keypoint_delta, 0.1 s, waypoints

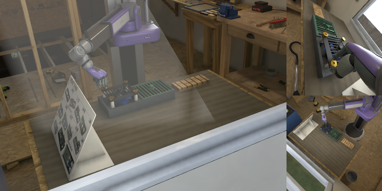R -276 750 1503, 1 100 0, 96 -1 -27, 1, tips 10 33 121, 17 65 123, 7 32 70, -8 28 64, -17 31 56. Base. Camera 870, -3 48 88, 100 7 0

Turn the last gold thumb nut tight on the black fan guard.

R500500500504499498495500501t519537477i508458480m500500500r499500499l500500501 B500500500
